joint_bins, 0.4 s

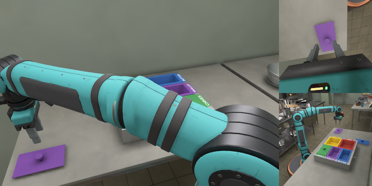R joints -45 -5 99 -1 86 -44, 447 384 136, 0 -1 -100, -100 2 0, 46. Camera -59 189 585, 79 -25 -57, -31 -95 -1

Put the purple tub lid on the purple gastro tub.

125 131 143 128 110 133 107
